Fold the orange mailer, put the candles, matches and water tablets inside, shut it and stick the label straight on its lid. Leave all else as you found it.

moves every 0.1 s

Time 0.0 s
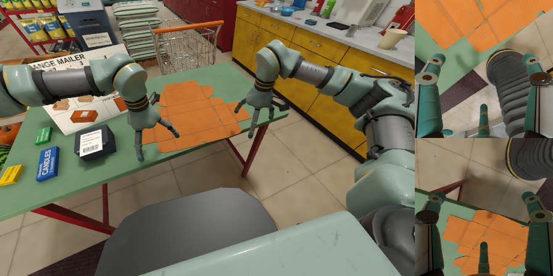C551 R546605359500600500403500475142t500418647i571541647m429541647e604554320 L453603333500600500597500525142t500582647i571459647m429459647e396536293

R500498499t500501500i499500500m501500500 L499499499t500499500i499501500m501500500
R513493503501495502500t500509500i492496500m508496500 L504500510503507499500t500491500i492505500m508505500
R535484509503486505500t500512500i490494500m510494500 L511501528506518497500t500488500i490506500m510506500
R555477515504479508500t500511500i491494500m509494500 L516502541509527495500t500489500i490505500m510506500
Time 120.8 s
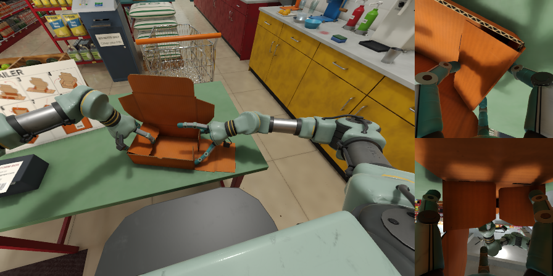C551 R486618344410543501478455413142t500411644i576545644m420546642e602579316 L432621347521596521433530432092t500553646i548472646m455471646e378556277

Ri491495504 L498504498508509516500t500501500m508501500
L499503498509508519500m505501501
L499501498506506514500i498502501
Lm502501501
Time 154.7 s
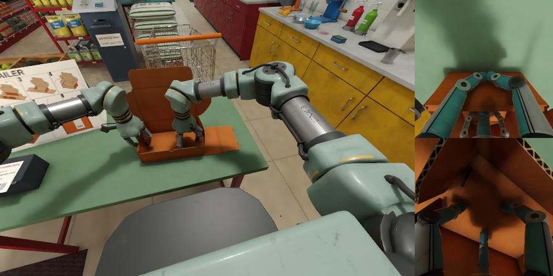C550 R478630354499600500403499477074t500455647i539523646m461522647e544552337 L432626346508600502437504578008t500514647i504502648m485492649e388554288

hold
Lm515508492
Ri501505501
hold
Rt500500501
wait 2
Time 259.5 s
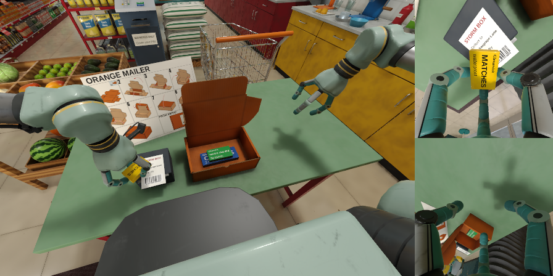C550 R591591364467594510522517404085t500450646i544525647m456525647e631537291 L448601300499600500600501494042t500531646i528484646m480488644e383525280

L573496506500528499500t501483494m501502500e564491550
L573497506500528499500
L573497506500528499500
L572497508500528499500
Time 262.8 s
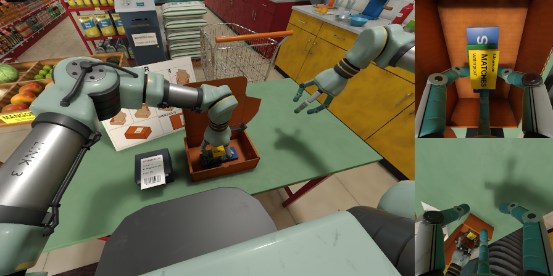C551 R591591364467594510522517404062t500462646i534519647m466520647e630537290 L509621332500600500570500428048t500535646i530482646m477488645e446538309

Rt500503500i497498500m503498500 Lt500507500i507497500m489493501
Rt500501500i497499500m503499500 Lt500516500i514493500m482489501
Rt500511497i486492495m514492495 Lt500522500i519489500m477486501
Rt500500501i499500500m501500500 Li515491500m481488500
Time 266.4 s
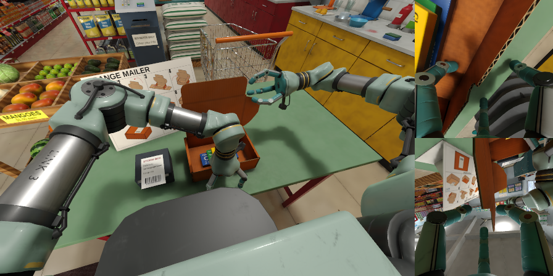C550 R542576367402517490496433426052t500466647i529517647m471517647e619548308 L515629306504599486596492474102t500559647i550470645m449470646e446548310

hold
hold
L499507497i504500503
R493498497501500500500 Li505499503
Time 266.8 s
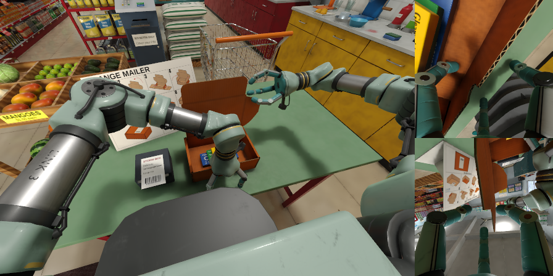C550 R542577368402517489496433426052t500466647i529517647m471517647e618548308 L515629306503599487596493474101t500559647i549471645m449470646e446548310

R483497495503500500500 Li506499503
R473497493505499500500
R469498492506499500500 Li507500502
R475498493512498501500
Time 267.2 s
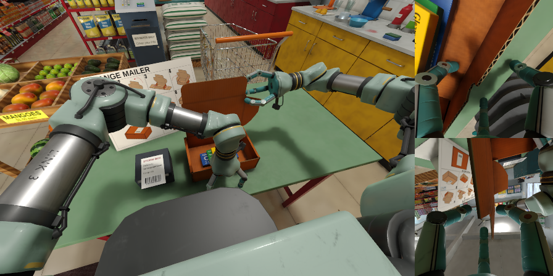C550 R534576366402518489497437422052t500466647i529517647m471517647e618548309 L515628306503599487596493474101t500560647i549470646m449470646e447548311

R486496495522497503500e498500500 Li508500502
R496494497530495503500
R501492497534494503500 Li509499501
R502492497536494503500 Li510499501
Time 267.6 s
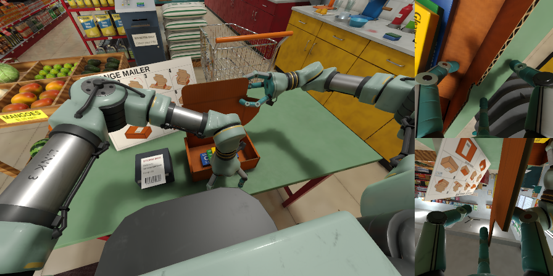C550 R530574364402518490504466406052t500466647i530518647m471516647e618548309 L515628306503599487596494474101t500560647i549470647m449470646e447547311

R502494495536494504500 Li510499501
R502496494536495504500 Li510499501
R502499492536495503500i498494499 Li511499501
R502504491536496503500i497492499m501505500
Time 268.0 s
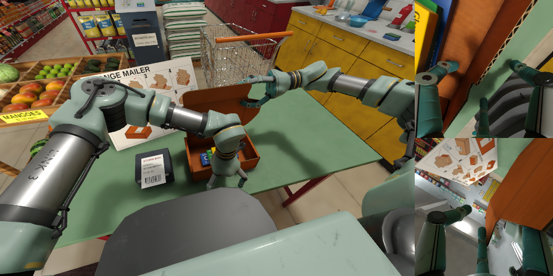C550 R531573362402517491511510401055t500466647i530526647m469513647e621550307 L515628306503599487596494474102t500559647i550470647m449470646e447547311

R503510490537497502500i498487498m501505500 Li511499501
R503518491530499502500i500486498
R503526492518501500500i503487499m504505500 Li511499500
R502531495503503500500i505492500m506505500e504508494
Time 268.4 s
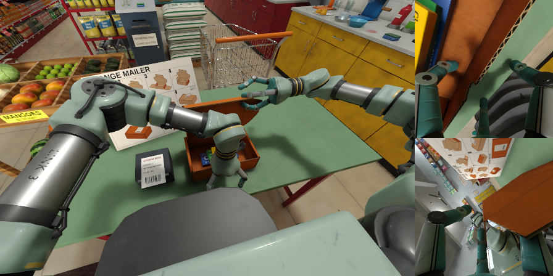C550 R532577359402517494513545412050t500466647i523516645m465513647e624553303 L515628306503599487596494474102t500559647i551470647m449470646e447547311

R501534498491504499500i508494500m507505499e500507499 Li512499500
R499531500487504499500i508496501m510505499
R499523501489503498500i508498501m512505498
R499513501494502499500i507500502m514505499
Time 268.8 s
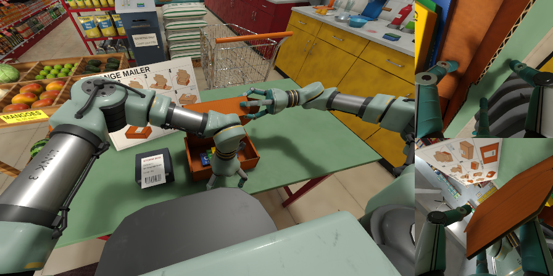C550 R533586359401516497509535407054t500466647i527513645m462514647e624556303 L515628306503599487596494474102t500559647i551470647m449470646e447547311

R499508501i507500501m515505498 Li512499500
R502501500502500499500i505501501m516505498
R506492500507499499500m516504498 Li513499500
R514486501510498499500m515502497
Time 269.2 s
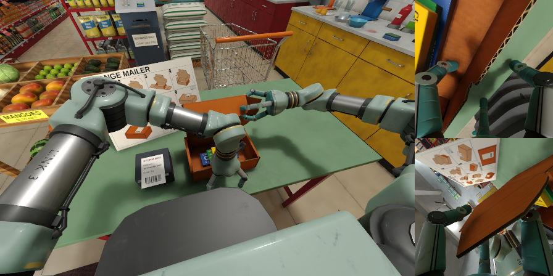C550 R534587359401517497509536407055t500466647i534513647m471522647e624556302 L515628306503599487596494474102t500559647i551470647m449470646e447547311

R521485502510498500500i497503500m512500497
R526486503508498500500i495504500m509497498
R529488503507498500500m506496498 Li514498500
R524491502505499500500m503496499
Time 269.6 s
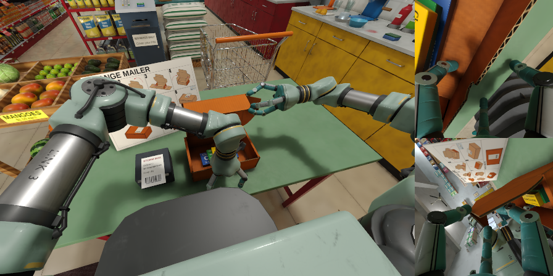C550 R542582360402517497511546412049t500466647i530517647m481521645e626554299 L515628306503599487596494474102t500559647i551470646m449470646e447547311

R513494501m493497502
Rm490497502
Li515498500
hold
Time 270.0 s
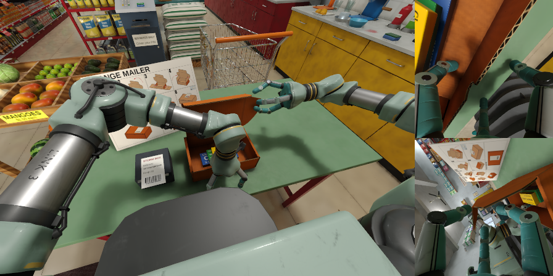C550 R546581360402517497511549413051t500466647i530517647m473517646e627554298 L515628306503599487596494474102t500559647i551470647m449470646e447547311

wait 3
R500500500 Li515498499
hold
hold
Li516498499
hold
hold
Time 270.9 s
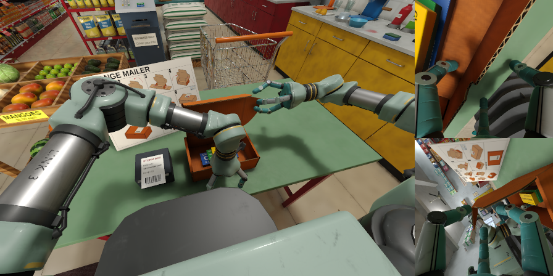C550 R546581360402517497511548413052t500466647i530517647m471517646e627554298 L515628306503599487596494474103t500559647i551470646m449470646e447547311

R495496481491505494500t500492500i507504500m492504500
R491493463481511488500t500484500i514508500m485509500
R487494453476516486500t500484500i515508500m485509500
R483499457477517487500
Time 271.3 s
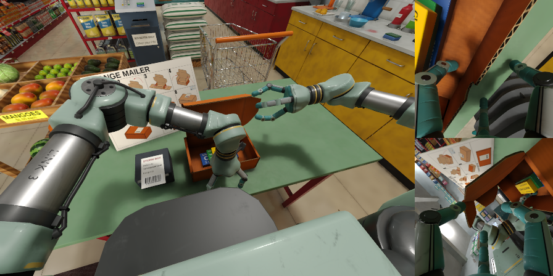C550 R544580352403526502508534406073t500455647i538522647m462522647e633551287 L515628305503599487596494474102t500559647i551470646m449470646e447547310

R479506465478517488500
R471517480479517489500
R465527495481516491500e492496517 Le499510501
R469524513487511494500e486496532
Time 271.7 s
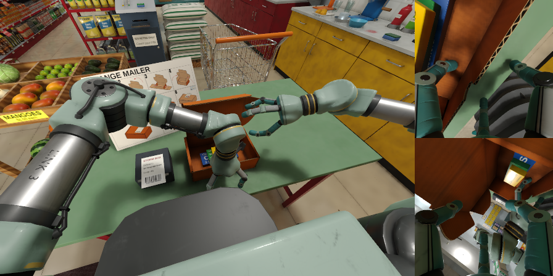C550 R536585342410542513489508401088t500448647i545526647m455526646e635550285 L515628306503599487596494474103t500559647i552470646m449470646e447548311

R479514528e484497534
R488509537498502499500e483500532
R491508537e482501529 Li516498500
R498504524 Li509501501
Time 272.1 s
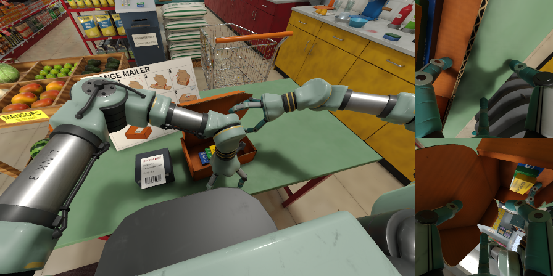C550 R528591353413547515483500402088t500448647i545526647m455526646e628549296 L515628306503599488596494474111t500559647i563465645m449470646e447548311

R505500508 Li503505502
R507497498 Li499507502
R506497496 Li496508502
R515495493 Li494509502
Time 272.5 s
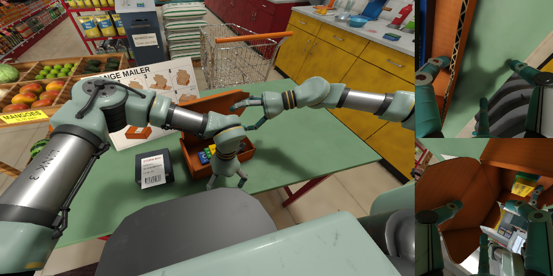C550 R529592355413547516482500402088t500448647i545526647m455526646e628549296 L515629306503599488596494474112t500559647i564464645m449470646e447548311

R529492489500499500500 Li491511503
R543492492500497500500 Li489512503
R548495501500494500500 Li488512503
R549498509500493500500 Li486513503
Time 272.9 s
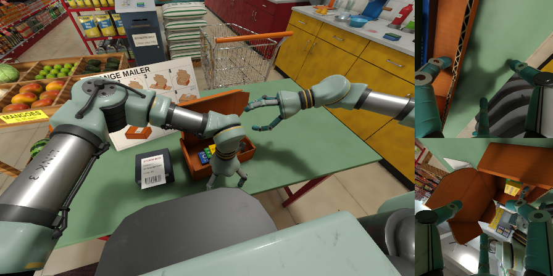C550 R541590352413547514484500401088t500448647i546526647m455526646e633549288 L515629306503599488596494474111t500559647i563465645m449470646e447548310

R546500512500493500500 Li484514503
R532499508500495500500 Li482515503
R515499503 Li481515503
Li480516503
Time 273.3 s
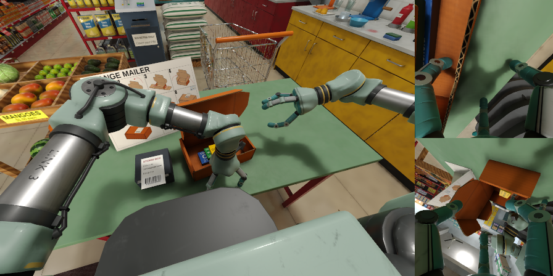C550 R556590356412547507492500400088t500448647i546526647m455526646e633550287 L515629307503599489596494474109t500559647i560466645m449470646e447547310

Li478517503
Li477517503
Li477517502
Li476517502
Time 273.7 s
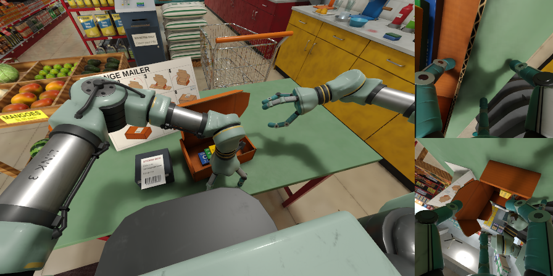C550 R556590356412547507492500400088t500448647i546526647m455526646e633550287 L515629307503599489596494474105t500559647i555470646m449470646e447547310

Li478515501
hold
Li485510501
Li489507501
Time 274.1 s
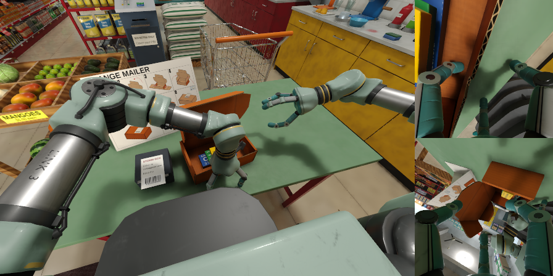C550 R556590356412547507492500400088t500448647i546526647m455526646e633550287 L515629306503599488596494473095t500560647i542478646m449470646e446548310

Li493503502
Li498500502
Li503497503
Li506495503
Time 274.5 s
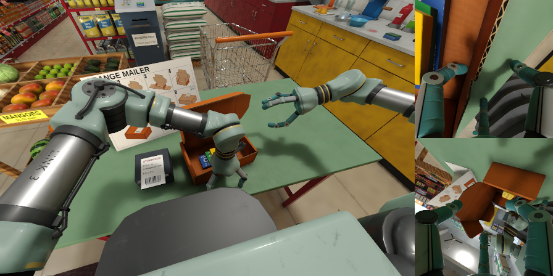C550 R556590356412547507492500400088t500448647i546526647m455526646e633550287 L515629306504599486596493473092t500560646i538480646m449470646e446548310

Li509493503
Li511491502
Li514490502
Li516488501
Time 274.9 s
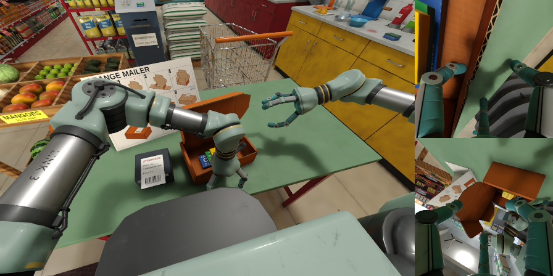C550 R556590356412547507492500400088t500448647i546526647m455526646e633550287 L515629306504599486596493473093t500560646i540479646m449470646e446548311

Li518487501
Li520485500
Li521484500
Li523483499
Li525482498
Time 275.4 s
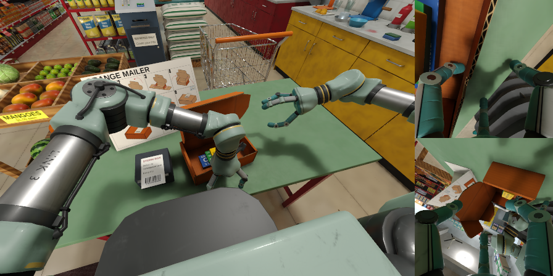C550 R556590356412547507492500400088t500448647i546526647m455526646e633550288 L515629305504599486596493473095t500560646i542477646m449470646e446548311

Li527481497
Li528480497
Li530479496
Li530479495
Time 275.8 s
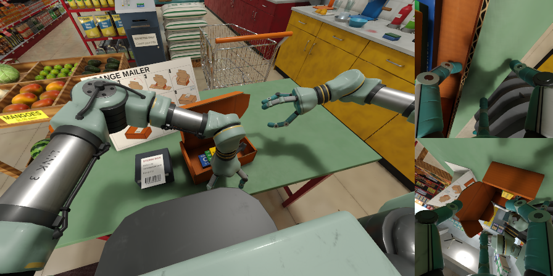C550 R556590356412547507492500400088t500448647i546526647m455526646e633550288 L515628305504599486596493473099t500560646i547473646m449470646e446548311

hold
Li525483495
hold
Li517489496
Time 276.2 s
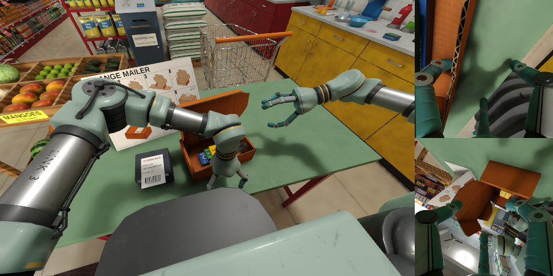C550 R556590356412547507492500400088t500448647i546526647m455526646e633550288 L515628306504599487596493473109t500559646i560464645m449470646e446548311

Li513492497
Li508495498
Li503498500
Li498501502
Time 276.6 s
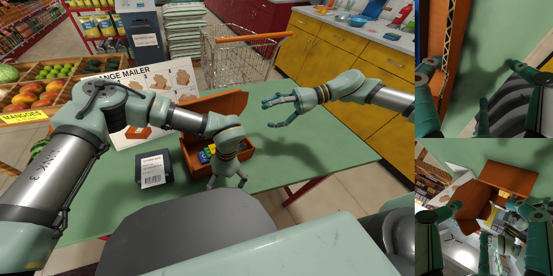C550 R556590356412547507492500400088t500448647i546526647m455526646e633550288 L515629306503599488596493473116t500559647i568459643m449470646e446548311

Li494504503
L497506498495500499500i491506504
L497506498i488508505
Li485510505
Li482511505
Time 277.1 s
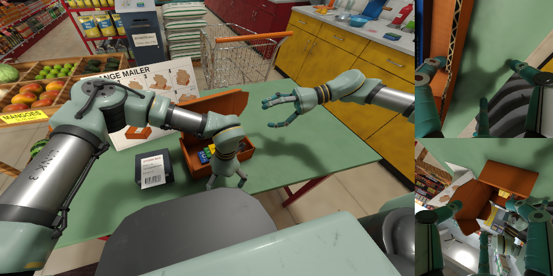C550 R556590356412547507492500400088t500448647i546526647m455526646e633550287 L515629306504599488596493473114t500560646i566461644m449470646e446548310

Li480513505
R496504507500495501500 L498507495i478514504
R490515521500487503500 L499509495i476516504
R484524534499481504500 L499510495i474517504
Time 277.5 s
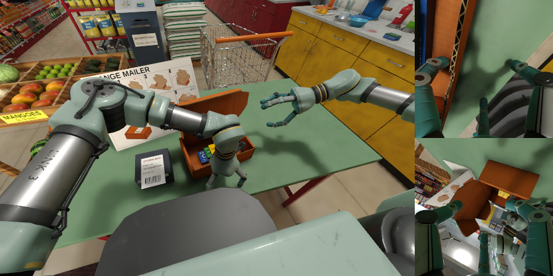C550 R555592359411546501499500400088t500448647i546526647m455526646e630550293 L515629307503599489596494473113t500560647i564462644m449470646e446548311

R481528538499481505500e445515570 L499512494i472518503
R479523530500484504500 Li470519503
R475513509501489502500 L499512492i469520502
R475503490501494501500 Li468521502
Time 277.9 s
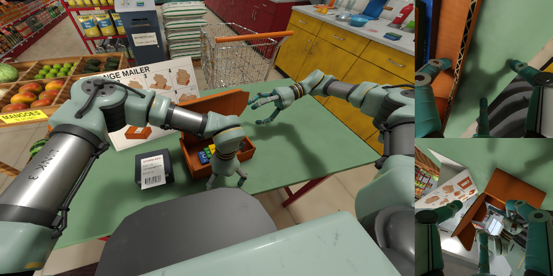C551 R548600369411541481520500402088t500448647i546526647m455526646e613555313 L515629307503600491596494474110t500560647i560464644m449470646e447547310

R484498476500496500500 Li468522502
R495497471500497500500 Li466523502
R504498468500496500500 Li467522501
R505499467500496500500 Li469521500
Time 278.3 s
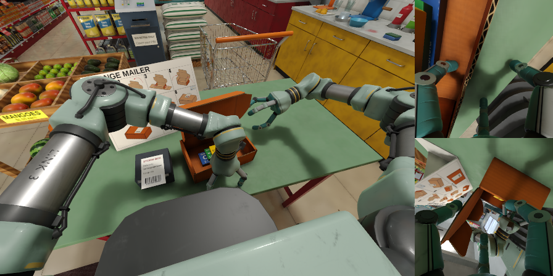C550 R544600360412540477525500403089t500448647i546526647m455526646e617555309 L515629307503599490596494473093t500559647i540478646m449470646e447548310

R501501466 Li484510500
R492501468500500500500 Li502499504
R481499471500505500500 Li513492506
R478496478500508500500 Li520488507
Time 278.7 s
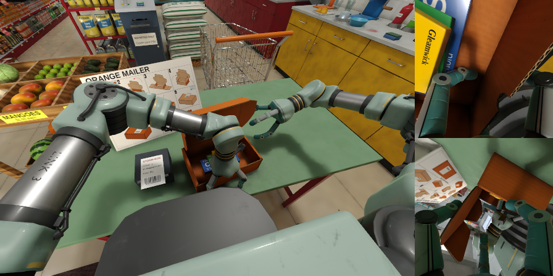C551 R542601348412541477525500403089t500447647i546526647m455526646e624554301 L515631306504599485596492473079t500560646i521490642m449470646e446550310

R484496486 Li526484507
R493497494500503500500 Li531480506
Rt500505500 Li536477505
Li541474503
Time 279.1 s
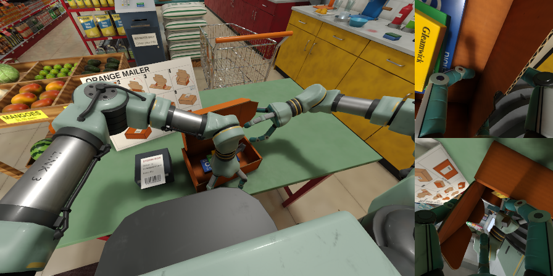C550 R538600346410541483519500402091t500443647i546526647m455526646e626554299 L515630305504599485596492473082t500560646i525487643m449470646e446550310

Rt500507499 Li546471500
L496508501i549469498
Rt500507500 Li552467495
Rt500507500 Li552467493
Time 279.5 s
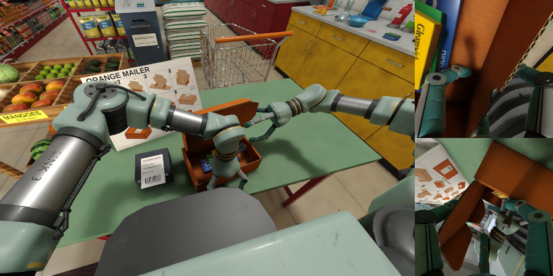C550 R538600346410541483519500402090t500445646i546526647m455526646e626554300 L516630305504599484596492473087t500560646i531483644m449470646e446550311

Rt500508500 Li552467491
Li551469489
Rt500508500 Li548471489
Li545473489
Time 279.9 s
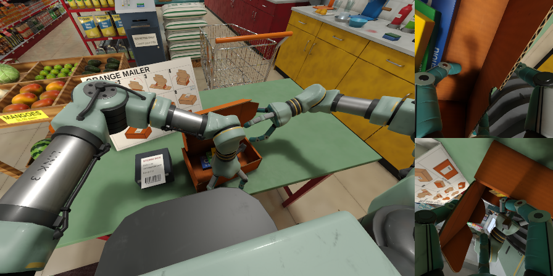C550 R538600346410541483519500402089t500447646i546526647m455526646e626554300 L516629305504599486596492473100t500560646i548471642m449470646e446549311

Li539477490
Rt500507500 Li532481491
Li525486493
Li515492496
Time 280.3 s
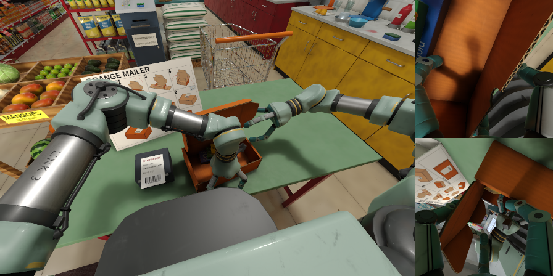C550 R538600346410541483519500402089t500448647i546526647m455526646e626554300 L515630305504599488596493473121t500559647i574456638m449470646e447549311

Li503498501
Li496502504
Li491505507
Li486508508
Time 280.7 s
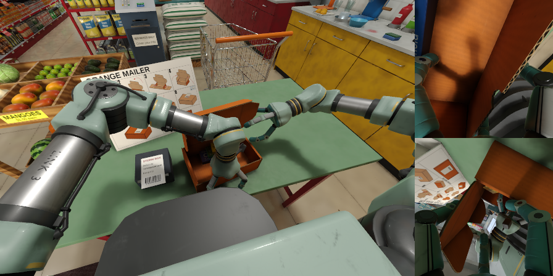C550 R538600346410541483519500402088t500448647i546526647m455526646e626554299 L515630306503599489596494473122t500560646i576455639m449470646e447548311

Li482511509
Li478514509
Li474516508
Li471518508
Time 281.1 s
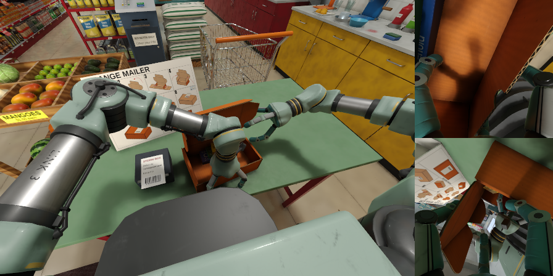C550 R538600346410541483519500402088t500448647i546526647m455526646e626554299 L515630307503600491596494473119t500560646i572458642m449470646e447548310

Li468520507
Li465522506
Rt500505500 Li462524505
Li459526504
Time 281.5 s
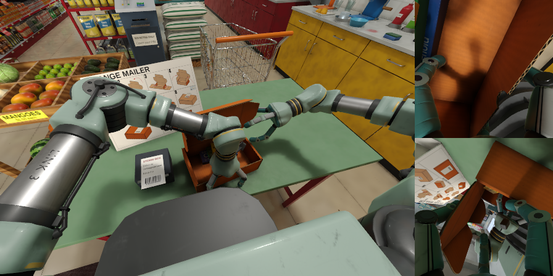C550 R538600346410541483519500402088t500449647i546526647m455526646e626554299 L515629307503600491596495473116t500560647i568460643m449470646e447547310

Li457527502
Li456527501
Rt500502500 Li456527499m500500501
Rt500500499 Li458526498
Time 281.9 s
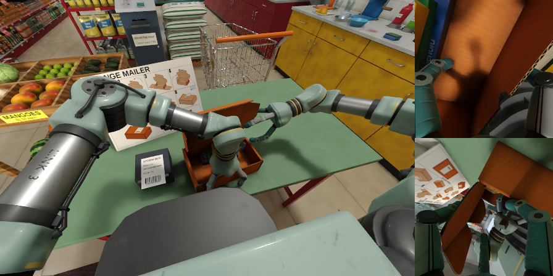C550 R538600345410541482519500402086t500452647i546526647m455526646e626554299 L515629307503600492596495473107t500559647i557467645m448470646e447547310

R499499500t500499499 Lt500502500i475516501m504502501
R500499511t500499500 Lt500499500i492505501
R502499523t500499500e486498519 L499508493t500498500i506496502m504502500
R513499528500503500500t500498500e490499513 L498494493t500496500i508495503m504502500
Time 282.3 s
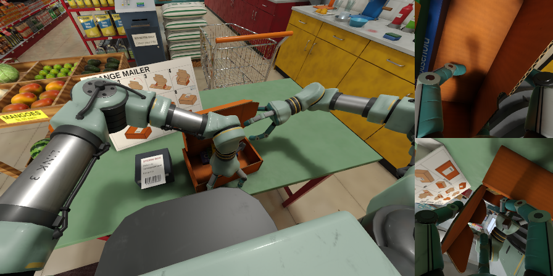C550 R539600349410540482520500402087t500450646i546526647m455526646e624554302 L515629307503599489596494473091t500559647i539478644m451472647e447548310

R524499525500507500500t500498500e499499501 L498477495t500495500i507496503
R534499519500510500500 L498460497i506496502
R536498516501510500500 L500449497498499499500i502498500
R536498516501510500500t500499500 L499454497500488502500
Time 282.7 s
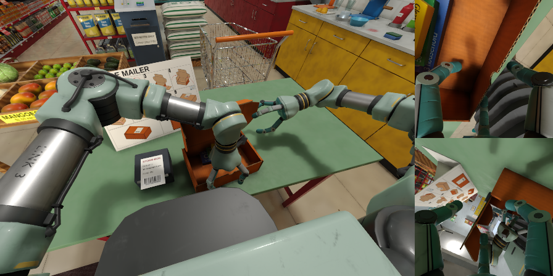C551 R548600357409540490511500401088t500449646i546526647m455526646e625553299 L515620305504599484596492473092t500555647i546474647m453473647e445541309

R534498516500510500500 L499465497501475504500
R523499512500507500500 L500477499501463506500
R510499505 L501484499502456506500
R501499500 L504490499503452507500
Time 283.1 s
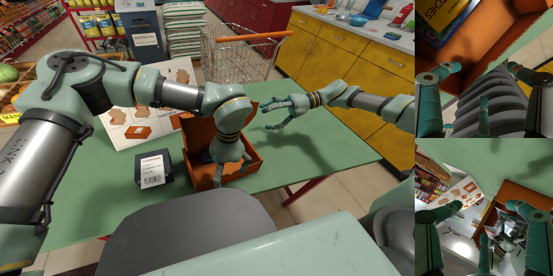C550 R559600363408540500501500400088t500448646i546526647m455526646e627554298 L515608305504599487600497506092t500554647i547473647m453473647e444534309

L507495498504451506500
L510499497504451505500
L511501498504453504500
L508501499503467503500
